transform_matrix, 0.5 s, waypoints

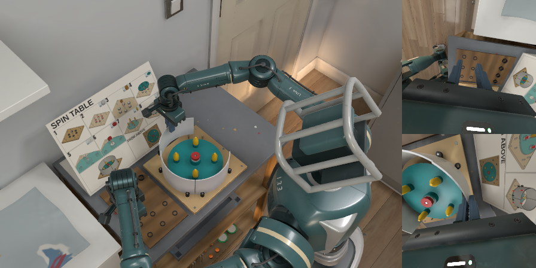R 576 -71 122, 0 0 -100, 98 -21 0, 3. L 453 293 167, 0 0 -100, 96 -29 0, 31. Base. Camera 12 646 1282, 31 -52 -80, -84 -54 2
right matrix: 0.213 0.977 -0.005 0.576 0.977 -0.213 -0.001 -0.071 -0.002 -0.004 -1.000 0.122; gripper: 0.003
left matrix: 0.290 0.957 0.001 0.453 0.957 -0.290 0.004 0.293 0.005 0.000 -1.000 0.167; gripper: 0.031
base: 0.000 0.000 0.000

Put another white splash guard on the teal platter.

right matrix: 0.213 0.977 -0.002 0.570 0.977 -0.213 -0.001 -0.070 -0.002 -0.002 -1.000 0.118; gripper: 0.000
left matrix: 0.290 0.957 0.001 0.453 0.957 -0.290 0.004 0.293 0.004 0.000 -1.000 0.167
